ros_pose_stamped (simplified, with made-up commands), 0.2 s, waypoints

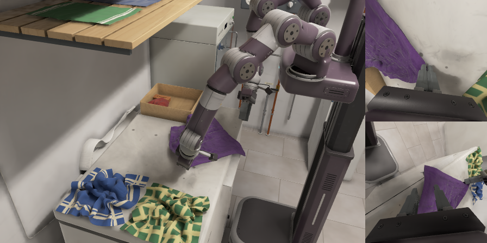R 257 68 101, 1 59 -81, 18 79 58, 40. L 412 389 37, 19 -42 -89, 12 91 -40, 4. Base. Camera 138 1237 812, 28 -79 -54, -94 -34 2
right_pose: {position: {x: 0.2571, y: 0.0677, z: 0.1014}, orientation: {x: -0.088, y: -0.946, z: -0.309, w: 0.025}}
right_gripper: {position: 0.0404}
left_pose: {position: {x: 0.4118, y: 0.3892, z: 0.0373}, orientation: {x: 0.041, y: 0.971, z: -0.209, w: 0.108}}
left_gripper: {position: 0.0038}
base: {forward: 0.0000, left: 0.0000, turn_left: 0.000}

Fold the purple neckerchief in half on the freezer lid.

right_pose: {position: {x: 0.2643, y: 0.0807, z: 0.1052}, orientation: {x: -0.111, y: -0.955, z: -0.271, w: 0.047}}
left_pose: {position: {x: 0.4265, y: 0.3947, z: 0.0392}, orientation: {x: 0.051, y: 0.974, z: -0.188, w: 0.117}}
left_gripper: {position: 0.0059}
base: {forward: 0.0000, left: -0.0001, turn_left: 0.000}
